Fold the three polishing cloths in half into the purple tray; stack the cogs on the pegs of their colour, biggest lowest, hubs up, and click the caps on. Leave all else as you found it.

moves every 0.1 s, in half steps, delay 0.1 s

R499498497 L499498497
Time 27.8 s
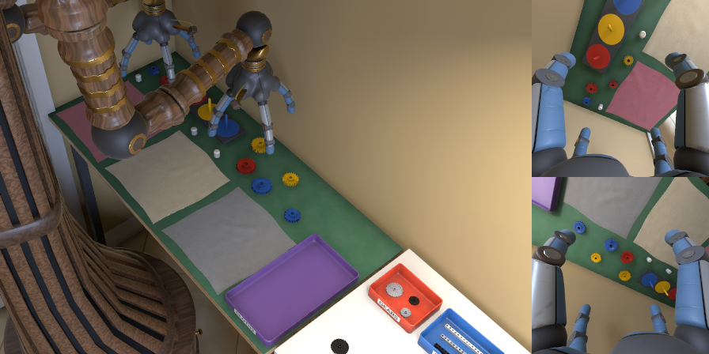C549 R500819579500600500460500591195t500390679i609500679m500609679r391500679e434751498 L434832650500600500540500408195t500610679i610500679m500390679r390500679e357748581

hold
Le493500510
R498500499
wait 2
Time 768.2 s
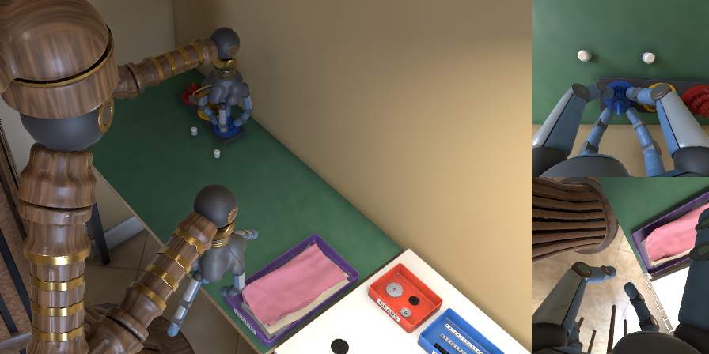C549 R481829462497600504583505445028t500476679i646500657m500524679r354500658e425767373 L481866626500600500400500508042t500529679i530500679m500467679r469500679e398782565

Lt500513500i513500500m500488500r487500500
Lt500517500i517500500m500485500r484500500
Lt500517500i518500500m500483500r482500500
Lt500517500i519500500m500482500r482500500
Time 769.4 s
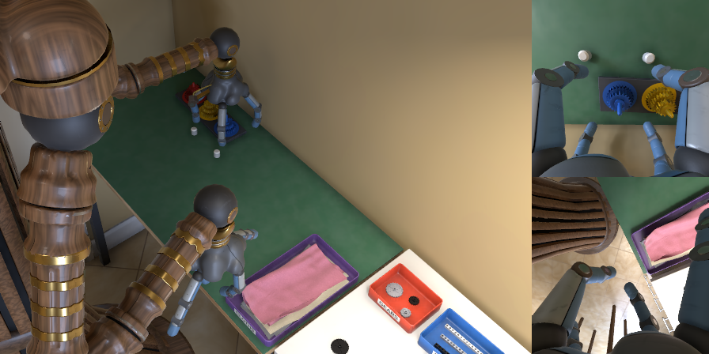C549 R481829462497600504583505445028t500476679i646500657m500524679r354500658e425767373 L481866626500600500400500508157t500588679i588500679m500411679r413500679e398782565

Lt500508500m500495500
Li501500500
Lt500501500
Lt500499500
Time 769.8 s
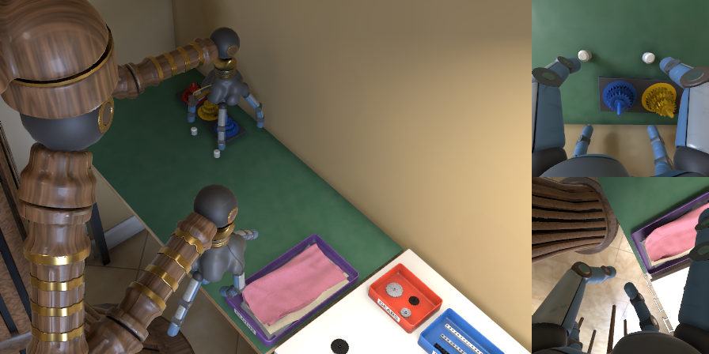C549 R481829462497600504583505445028t500476679i646500657m500524679r354500658e425767373 L481866626500600500400500508181t500601679i600500679m500400679r401500679e398782565

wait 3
L498494499
L498484499
L497474501
L498464499
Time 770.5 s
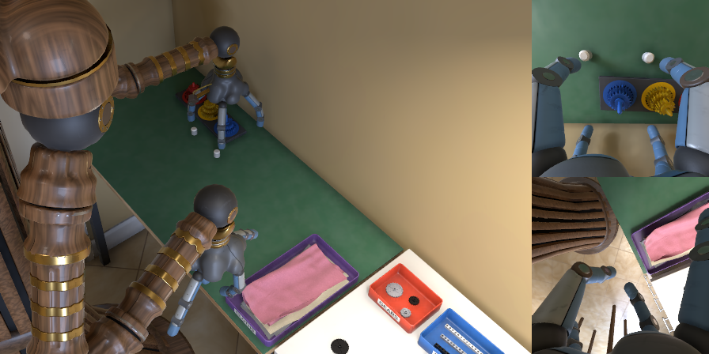C549 R481829462497600504583505445028t500476679i646500657m500524679r354500658e425767373 L481864626500600500400500508180t500600679i600500679m500400679r401500679e398782565

L498460499
L496460500
L492464503
L488470506
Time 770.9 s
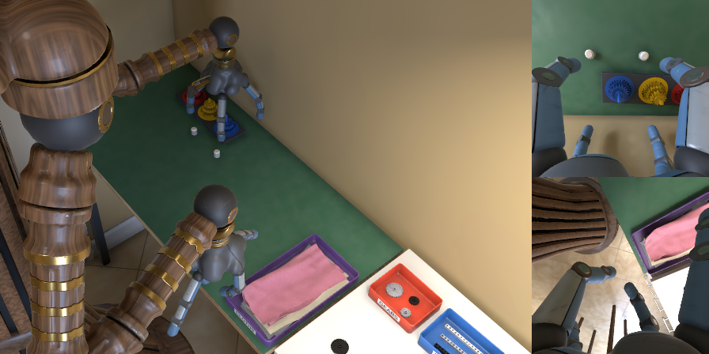C549 R481829462497600504583505445028t500476679i646500657m500524679r354500658e425767373 L481856626500600500400500508180t500600679i600500679m500400679r401500679e397782564

L480478508
L472488513
L467494518
L465496518
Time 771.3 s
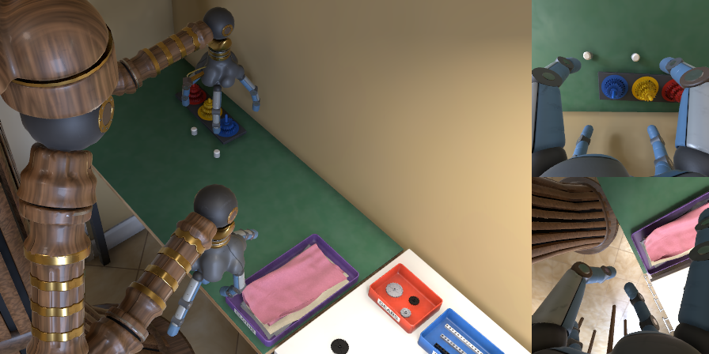C549 R481829462497600504583505445028t500476679i646500657m500524679r354500658e425767373 L477851628500600500400500508180t500600679i600500679m500400679r401500679e396783562

L462496519
L462498519
L462498519
L462498519
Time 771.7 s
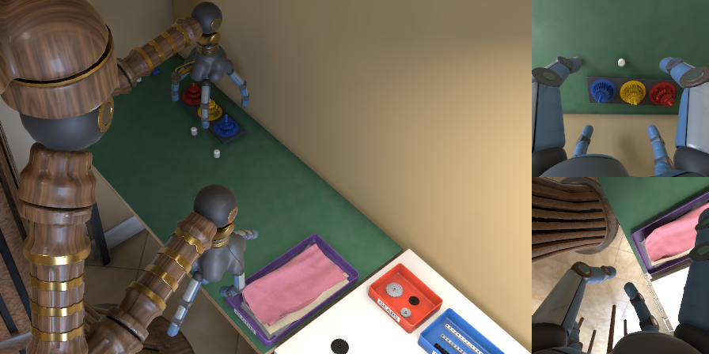C549 R481829462497600504583505445028t500476679i646500657m500524679r354500658e425767373 L470851632500600500400500508180t500600679i600500679m500400679r401500679e394783560

L464498520
L464498520500500500500
L462498519
L462498519
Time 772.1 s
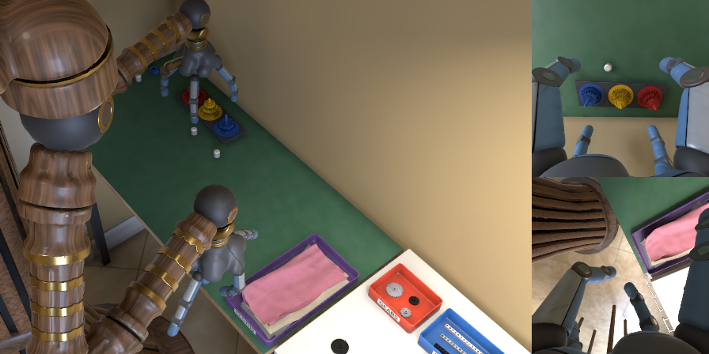C549 R481829462497600504583505445028t500476679i646500657m500524679r354500658e425767373 L461851638500600500400500508180t500600679i600500679m500400679r401500679e393783558

L465498518
L465498521
L465498523
L466500526
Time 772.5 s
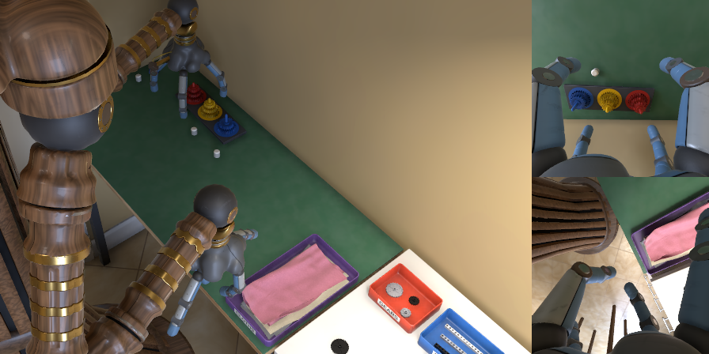C549 R481829462497600504583505445028t500476679i646500657m500524679r354500658e425767373 L453850642500600500400500508180t500600679i600500679m500400679r401500679e392783558

L466500526
L466500524
L465500523
L465500523
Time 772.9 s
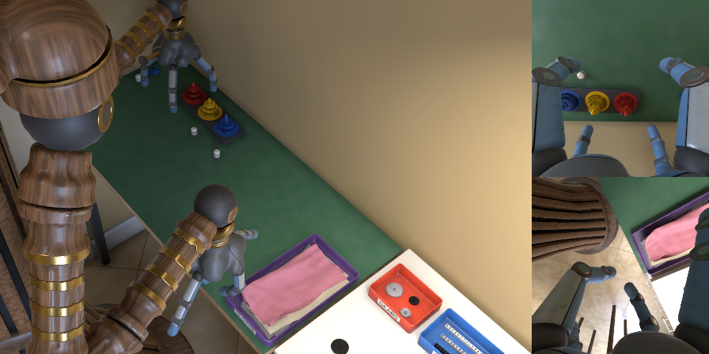C549 R481829462497600504583505445028t500476679i646500657m500524679r354500658e425767373 L446851648500600500400500508180t500600679i600500679m500400679r401500679e391783559

L466498524
L466498524
L466500524
L466500524
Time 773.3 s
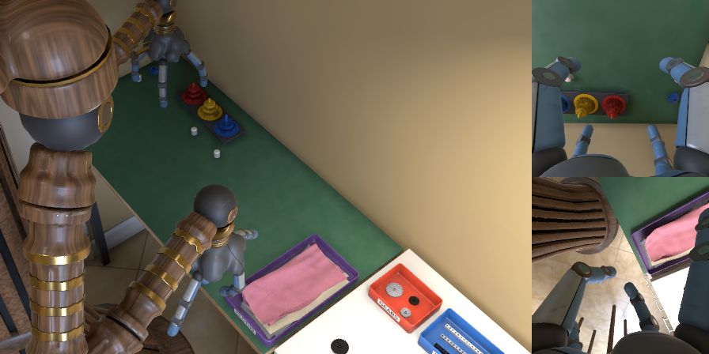C549 R481829462497600504583505445028t500476679i646500657m500524679r354500658e425767373 L439851653500600500400500508180t500600679i600500679m500400679r401500679e390783561

L466500524
L466498524
L465498523
L465500523
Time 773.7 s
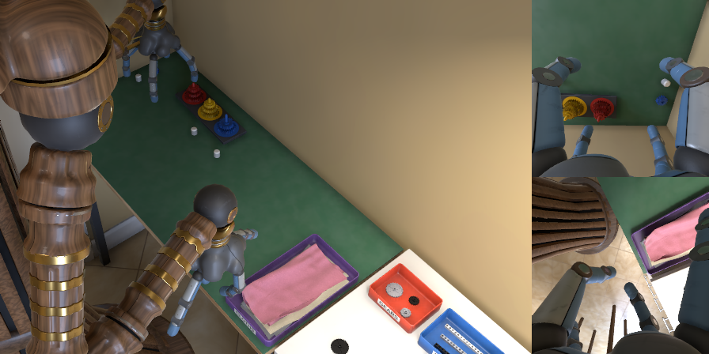C549 R481829462497600504583505445028t500476679i646500657m500524679r354500658e425767373 L432851658500600500400500508180t500600679i600500679m500400679r401500679e389783564

L466502524
L466502524e487496518
L467504522
L468510520
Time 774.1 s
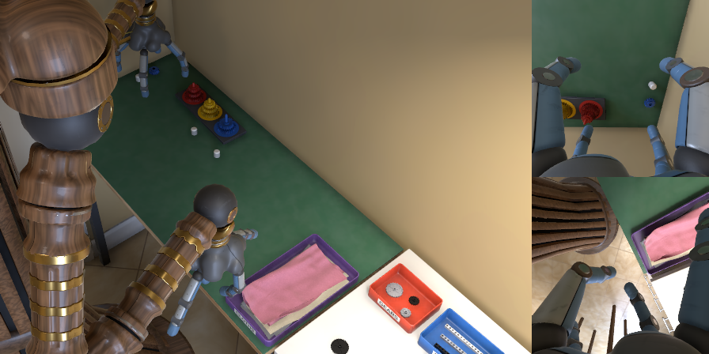C549 R481829462497600504583505445028t500476679i646500657m500524679r354500658e425767373 L424852665500600500400500508180t500600679i600500679m500400679r401500679e388782567

L473516518
L475520519
L480526515
L486530507
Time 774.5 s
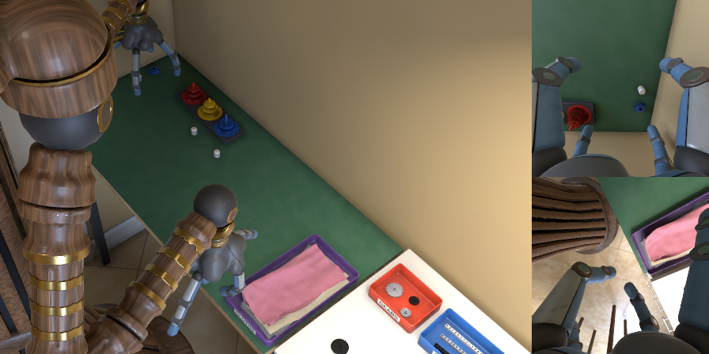C549 R481829462497600504583505445028t500476679i646500657m500524679r354500658e425767373 L417855670500600500400500508180t500600679i600500679m500400679r401500679e386781571

L492532503
L497530501
L498526499
L498518499
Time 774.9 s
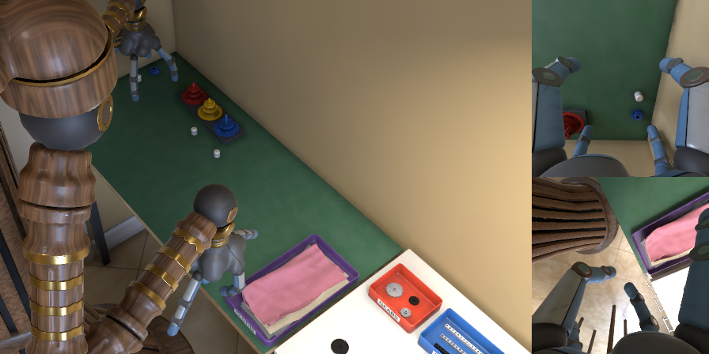C549 R481829462497600504583505445028t500476679i646500657m500524679r354500658e425767373 L415862671500600499400500508180t500600679i600500679m500400679r401500679e386781572

L499510497
L499502497
hold
hold
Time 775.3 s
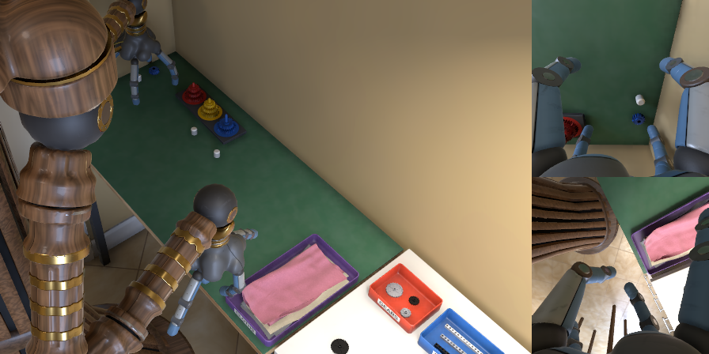C549 R481829462497600504583505445028t500476679i646500657m500524679r354500658e425767373 L415866671500600500400500508180t500600679i600500679m500400679r401500679e386781572

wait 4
L499498497
hold
hold
hold
L498502499
L497504501
L496506503
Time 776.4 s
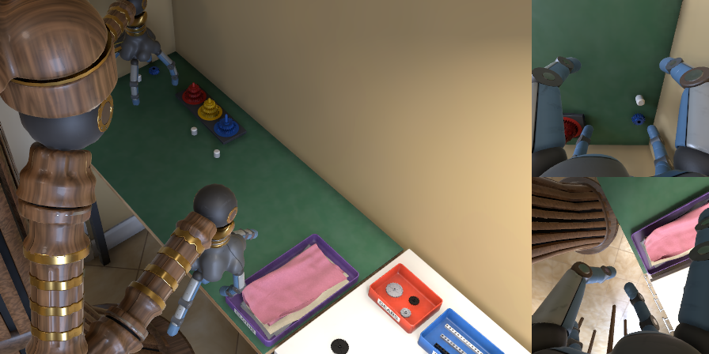C549 R481829462497600504583505445028t500476679i646500657m500524679r354500658e425767373 L415866671500600500400500508180t500600679i600500679m500400679r401500679e386781572

L496506503
L497508501
L498508499
L499508497
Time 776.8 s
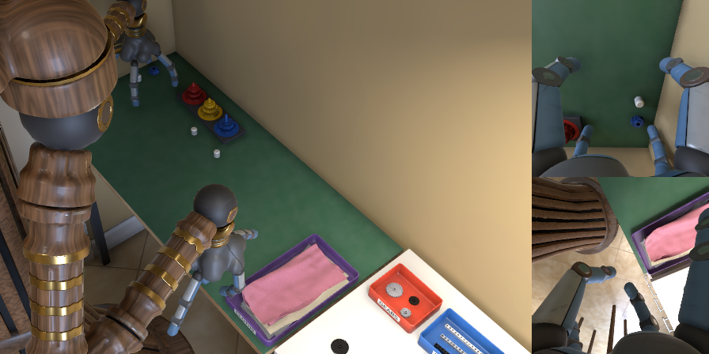C549 R481829462497600504583505445028t500476679i646500657m500524679r354500658e425767373 L415868672500600500400500508180t500600679i600500679m500400679r401500679e386780573

L499508497
L499510497
L498508499
L498506499
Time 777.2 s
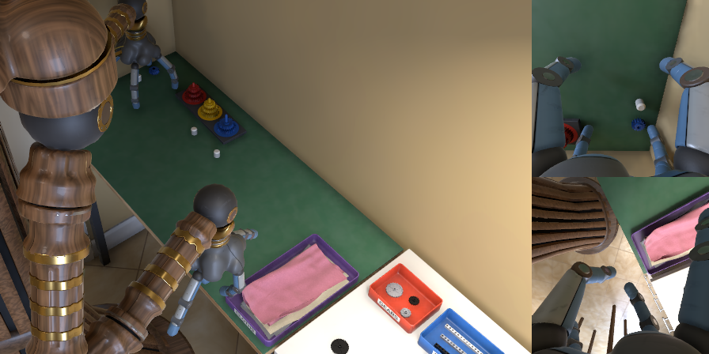C549 R481829462497600504583505445028t500476679i646500657m500524679r354500658e425767373 L415871672500600500400500508180t500600679i600500679m500400679r401500679e386780574

L498506499
L499504497
Lt500497500i498500500m500501500r502500500
L502498496i497500501m500502501r503500501
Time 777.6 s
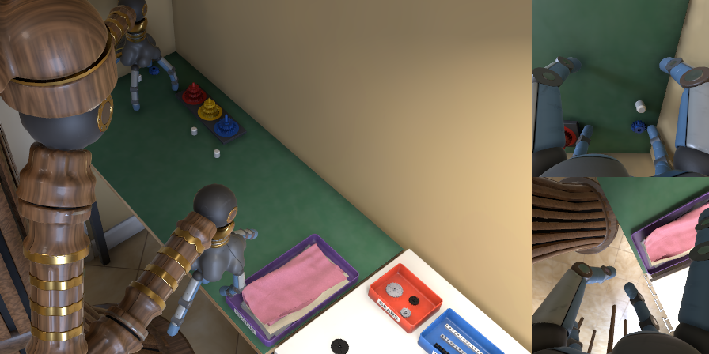C549 R481829462497600504583505445028t500476679i646500657m500524679r354500658e425767373 L415872672500600500400500508180t500600679i600500679m500400679r401500679e386780574

L504498497t500494501i491500502m500508502r509500502
L505498498t500497500i496500500m500503500r503500500
L505498498t500497500m500501499r502500499
L505498498i499500498m500500498r501500498
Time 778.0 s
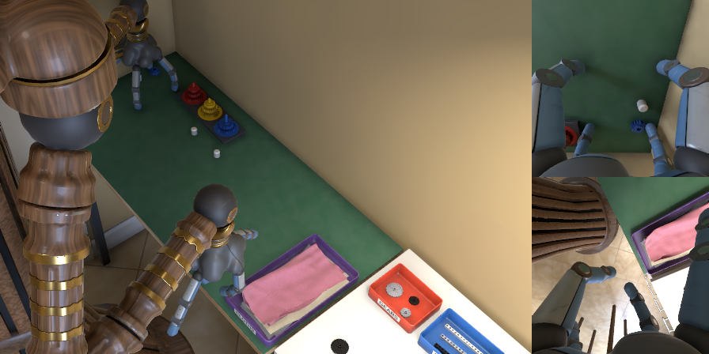C549 R481829462497600504583505445028t500476679i646500657m500524679r354500658e425767373 L416872672500600500400500508169t500594679i593500680m500405680r407500680e386780574

L505498498t500498500i497500499m500502499r503500499
L504498497t500497500i496500500m500503500r503500500
L504498497t500496500i495500500m500504500r505500500
L505498498m500504500r504500500
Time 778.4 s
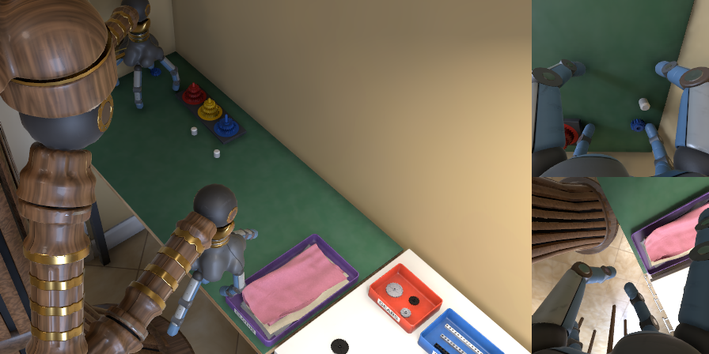C549 R481829462497600504583505445028t500476679i646500657m500524679r354500658e425767373 L417872671500600500400500508165t500591679i590500679m500407679r409500679e386780574

L505498498t500498500i495500500m500504500r505500500
L505498498t500498500m500504500
L504498497t500497500i495500500m500505500r505500500
L504498497t500497500
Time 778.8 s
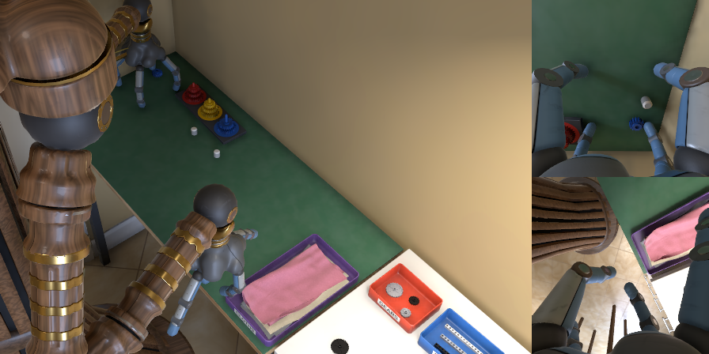C549 R481829462497600504583505445028t500476679i646500657m500524679r354500658e425767373 L419872671500600500400500508157t500588679i585500679m500412679r414500679e387780575

L505500498t500497500i495500500m500505500r505500500
L505498498t500497500m500505500
L504498497t500496500i495500500m500505500r505500500
L503498499t500496500m500505500
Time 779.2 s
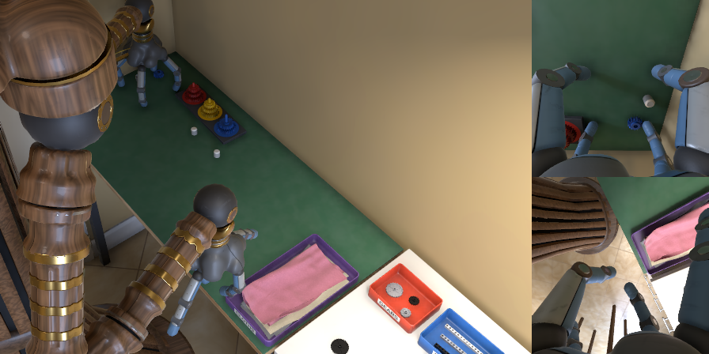C549 R481829462497600504583505445028t500476679i646500657m500524679r354500658e425767373 L420872671500600500400500508147t500584679i580500679m500418679r419500679e387780575

L505498498t500494500i495500500m500505500r506500500
L505498498t500496500m500505500
L504498497t500495500i495500500m500505500r505500500
L504498497t500498500m500505500
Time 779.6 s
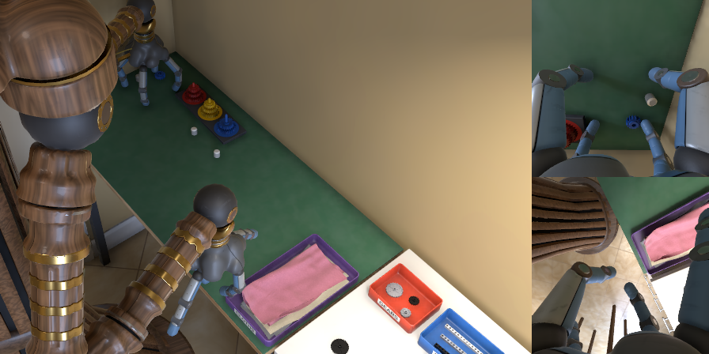C549 R481829462497600504583505445028t500476679i646500657m500524679r354500658e425767373 L421872671500600500400500508135t500578679i575500679m500423679r425500679e387780575

L505498498t500495500i495500500m500505500r505500500
L505498498t500497500m500505500
L505498498t500495500i495500500m500505500r505500500
L505498498t500496500m500504500r504500500
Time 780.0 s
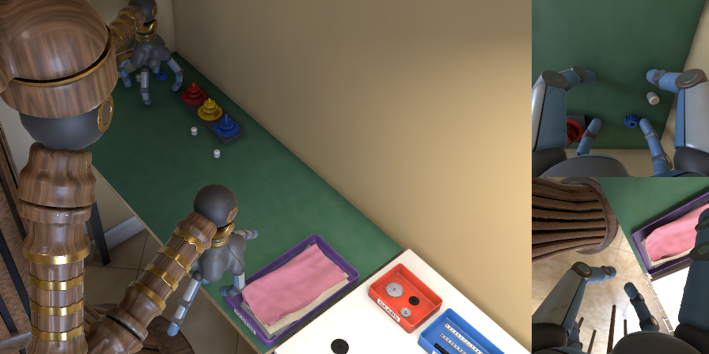C549 R481829462497600504583505445028t500476679i646500657m500524679r354500658e425767373 L422872671500600500400500508125t500574679i571500679m500429679r429500679e387780575

Lt500495500m500503500
L501498498t500499500
Lt500496499i493500499m500507499r507500499
Lt500498500i499500500m500501500r501500500
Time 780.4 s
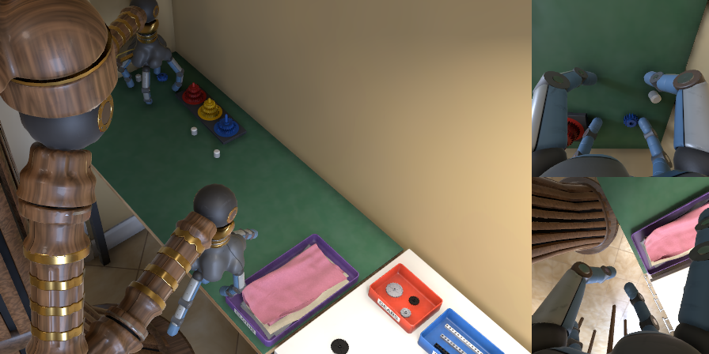C549 R481829462497600504583505445028t500476679i646500657m500524679r354500658e425767373 L423872671500600500400500508117t500569679i568500679m500432679r432500679e388780576

Lt500496500i496500500m500504500r504500500
Lt500500501i503500501m500497501r497500501
L498496499t500498500i498500500m500503500r502500500
L498492499t500493500i492500500m500508500r508500500
L498490499t500488500i488500500m500512500r512500500
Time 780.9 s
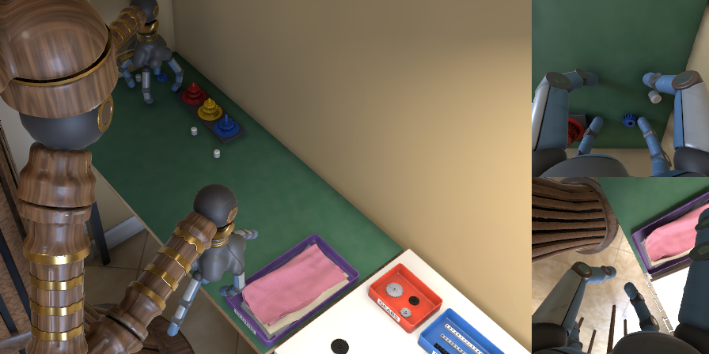C549 R481829462497600504583505445028t500476679i646500657m500524679r354500658e425767373 L423872671500600500400500508112t500566679i565500679m500435679r435500679e388780576

L499486502t500488500i488500500m500512500r512500500
L499482502t500487500i488500500m500512500r512500500
L499480502t500487500i488500500m500512500r512500500
L500480500t500487500i488500500m500512500r512500500
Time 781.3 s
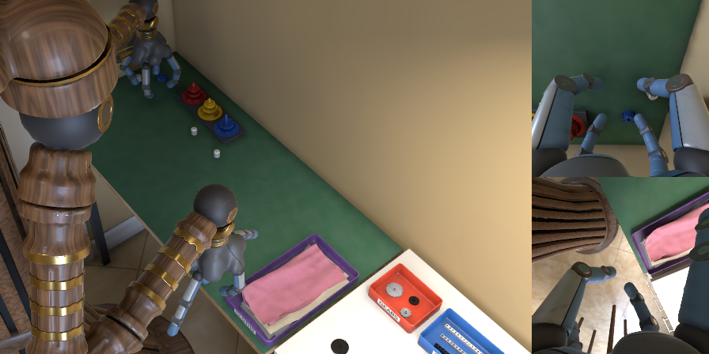C549 R481829462497600504583505445028t500476679i646500657m500524679r354500658e425767373 L423869672500600500400500508083t500552679i551500679m500449679r448500679e388780576

L502482501t500487500i488500500m500512500r512500500
L503486504t500494500i489500500m500511500r511500500
L503488508t500494500i495500500m500506500r505500500
L504492511t500499500m500501500
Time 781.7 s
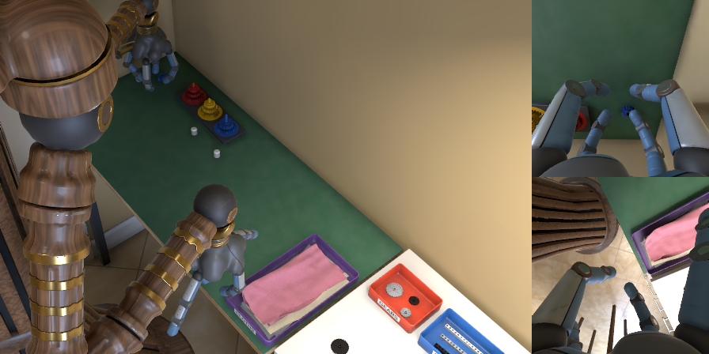C549 R481829462497600504583505445028t500476679i646500657m500524679r354500658e425767373 L423866672500600500400500508054t500536679i537500679m500463679r463500679e388780576

L507494512t500495498i495500498m500505498r504500498
L507496512t500498500i497500500m500502500r502500500
L507498514t500497499i497500499m500504499r503500499
L507498514t500495498i494500497m500507497r506500497
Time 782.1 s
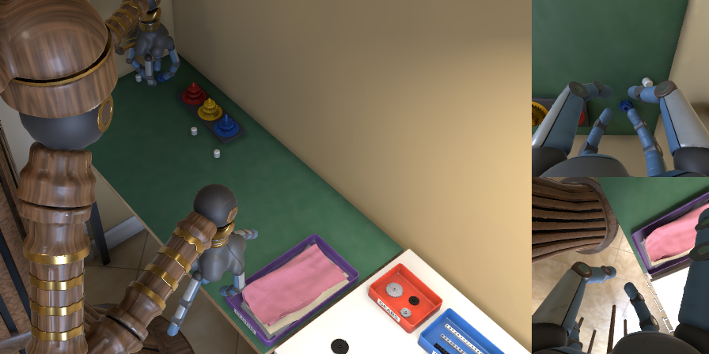C549 R481829462497600504583505445028t500476679i646500657m500524679r354500658e425767373 L425865675500600500400500508045t500532678i532500678m500468678r467500678e388779579

L507498514t500501500i501500500m500499500r500500501
L507498514t500502501
L508498515i503500502m500496502
L507500512
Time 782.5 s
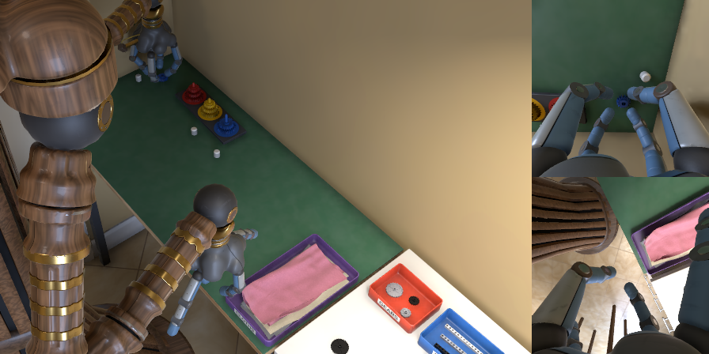C549 R481829462497600504583505445028t500476679i646500657m500524679r354500658e425767373 L427865679500600500400500508043t500532678i532500678m500469678r468500678e389777584

L506500512
L504502511
L504508506
L503512504
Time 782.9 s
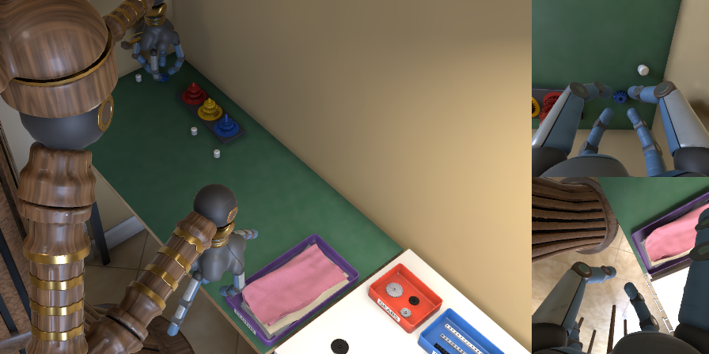C549 R481829462497600504583505445028t500476679i646500657m500524679r354500658e425767373 L428866682500600500400500508046t500533679i533500679m500467679r467500679e389775588

L501510503
L499510502
L499508502
L498504499
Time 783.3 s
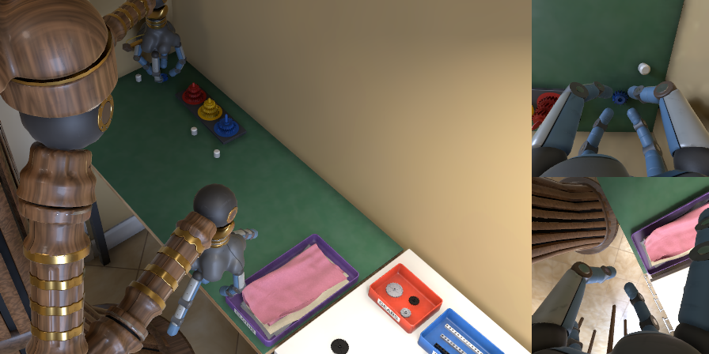C549 R481829462497600504583505445028t500476679i646500657m500524679r354500658e425767373 L429869683500600500400500508046t500533679i533500679m500467679r467500679e390774590

L499506497
L499510497
L499508497
L499506497
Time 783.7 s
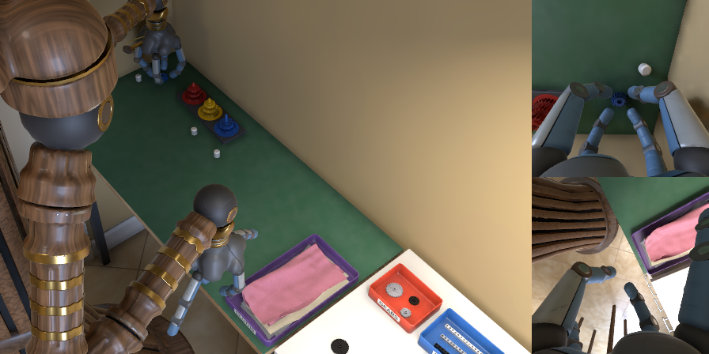C549 R481829462497600504583505445028t500476679i646500657m500524679r354500658e425767373 L429871683500600500400500508046t500533679i533500679m500467679r467500679e390774590

L499504497
L499502497
hold
hold
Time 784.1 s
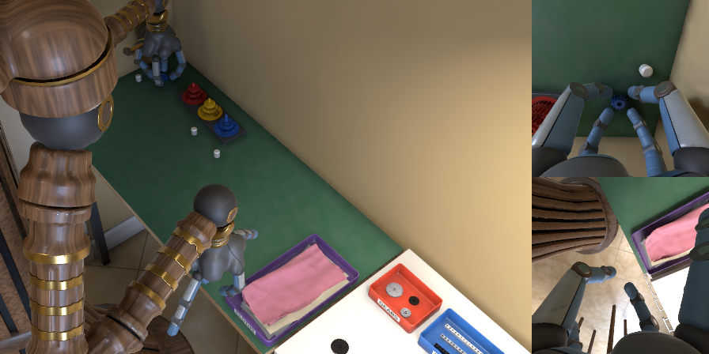C549 R481829462497600504583505445028t500476679i646500657m500524679r354500658e425767373 L429873683500600500400500508046t500533679i533500679m500467679r467500679e390774591

L500498500
hold
L499498497
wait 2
Lt500497500i498500500m500503500r503500500
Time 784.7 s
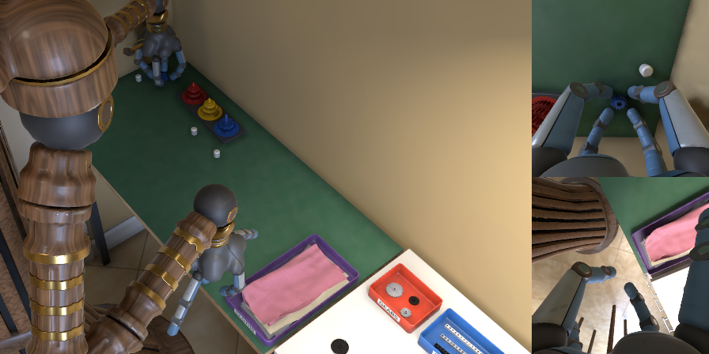C549 R481829462497600504583505445028t500476679i646500657m500524679r354500658e425767373 L429873683500600500400500508046t500533679i533500679m500467679r467500679e391774591

L500498496t500495500i496500500m500505500r506500500
Li496500500m500505500
Lt500495500i496500500m500505500r506500499
Lt500495500i495500500m500505500r506500499
Lt500495500m500505500r506500500
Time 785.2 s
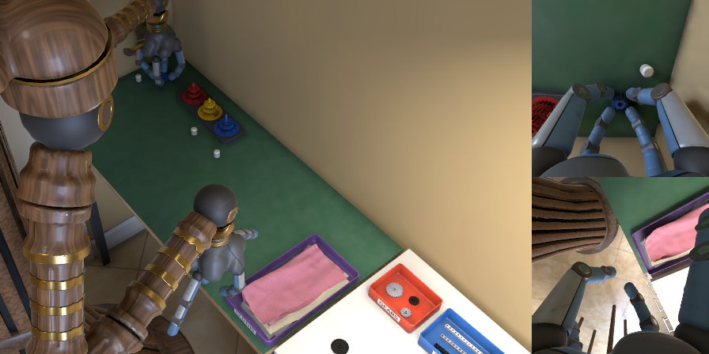C549 R481829462497600504583505445028t500476679i646500657m500524679r354500658e425767373 L429873683500600500400500508035t500527679i529500679m500472679r473500679e391774590

Lt500495500i495500500m500506500
Lt500499500i495500500m500501500r501500500
L499500497i499500500m500502499r502500499
Lt500496498i495500498m500507497r507500497
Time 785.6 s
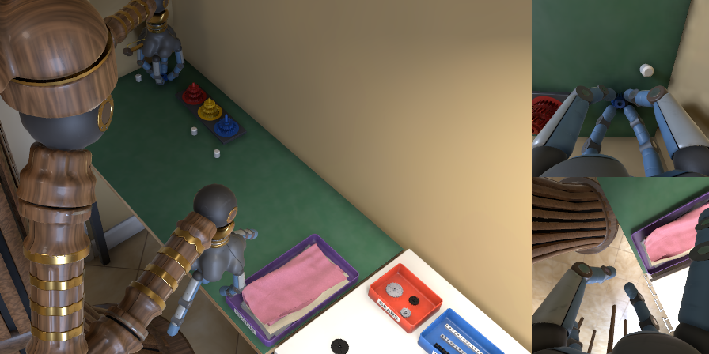C549 R481829462497600504583505445028t500476679i646500657m500524679r354500658e425767373 L429873683500600500400500508029t500524679i524500680m500475680r476500679e391774590

Lt500492496i492500495m500511495r511500495
hold
Li492500496
Lt500494497
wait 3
L499482497
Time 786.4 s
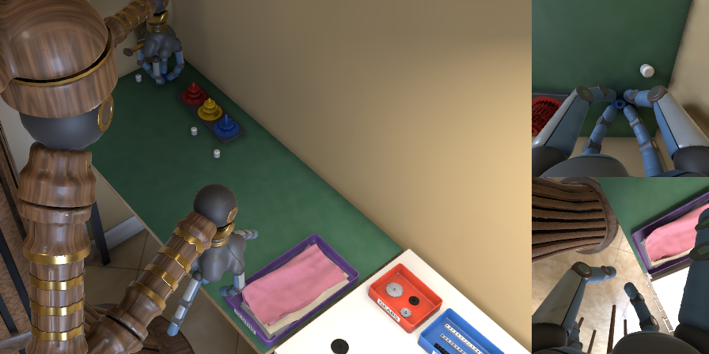C549 R481829462497600504583505445028t500476679i646500657m500524679r354500658e425767373 L429873683500600500400500508026t500522679i524500678m500476679r478500679e391774590

L499462497500498500500
L501444494
L504436487e490508484
L511438477
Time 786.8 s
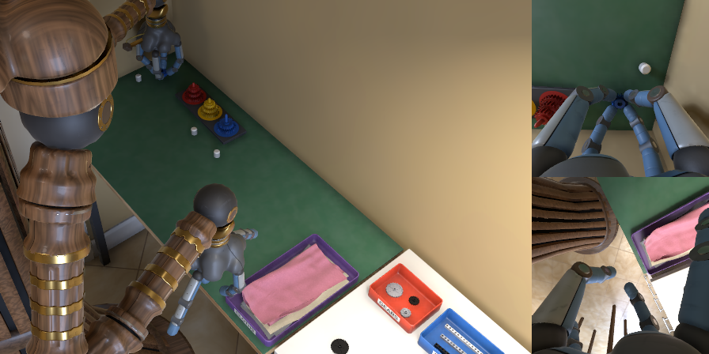C549 R481829462497600504583505445028t500476679i646500657m500524679r354500658e425767373 L429866682500600500400500507026t500522679i524500678m500476679r478500679e390775588

L519444465
L525454457
L530464452
L538476449
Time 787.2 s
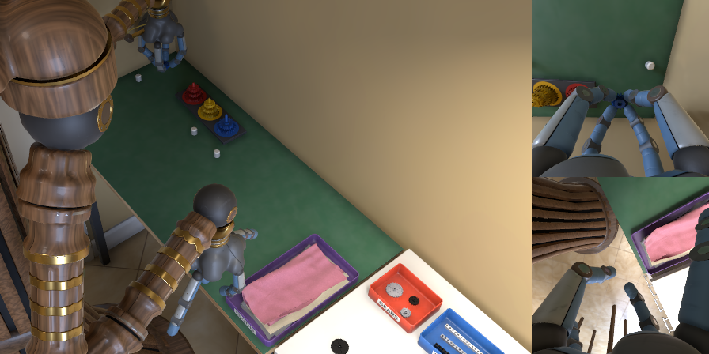C549 R481829462497600504583505445028t500476679i646500657m500524679r354500658e425767373 L433853676500600501400500507026t500522679i524500678m500476679r478500679e389778581

L543488447
L545496444
L545498444
L546498445
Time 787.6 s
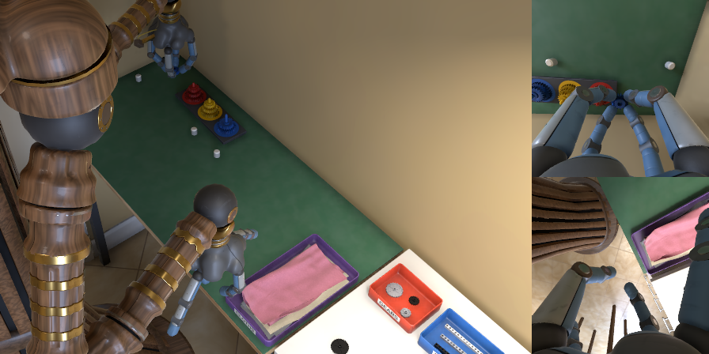C549 R481829462497600504583505445028t500476679i646500657m500524679r354500658e425767373 L442850664500600500400500507026t500522679i524500678m500476679r478500679e391780573

L546498446
L545498444
L545498444
L546498445
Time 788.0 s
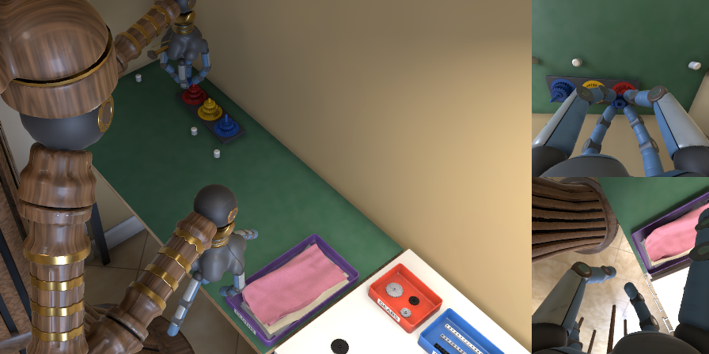C549 R481829462497600504583505445028t500476679i646500657m500524679r354500658e425767373 L452850653500600500400500507026t500522679i524500678m500476679r478500679e393782567

L546500445
L548500450
L551498454
L553498454
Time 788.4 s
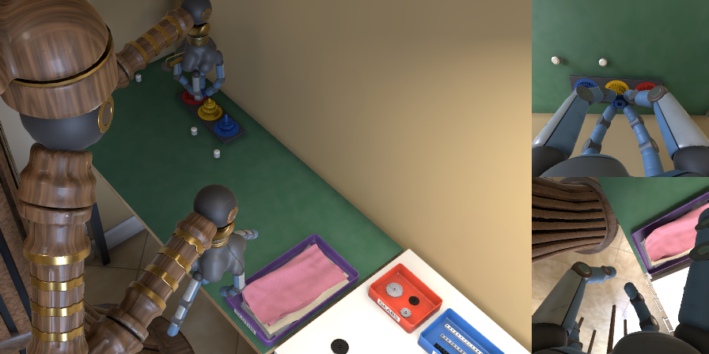C549 R481829462497600504583505445028t500476679i646500657m500524679r354500658e425767373 L462850641500600500400500507026t500522679i524500678m500476679r478500679e394783563

L554500457
L549500462
L545500466
L533500474
